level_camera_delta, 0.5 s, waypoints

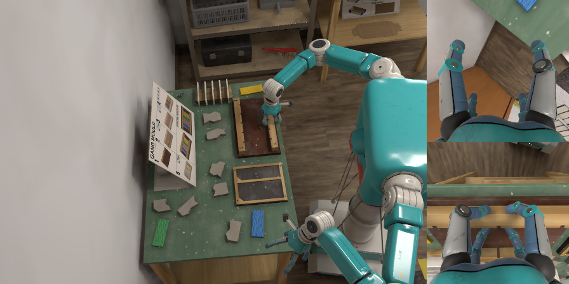R 117 1479 1125, -4 100 -1, -67 -3 -74, 38, tips 0 -25 121, 26 0 121, 0 27 122, -27 0 122. L 114 1362 447, -45 89 -11, 12 18 98, 126, tips 0 73 123, 73 0 123, 0 -73 123, -73 0 123. Base. Camera 1509, -9 82 56, 99 11 0

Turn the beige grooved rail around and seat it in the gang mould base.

R500503500500500500485t500526485i460502470m498458468r542502468 L500500500500500500500
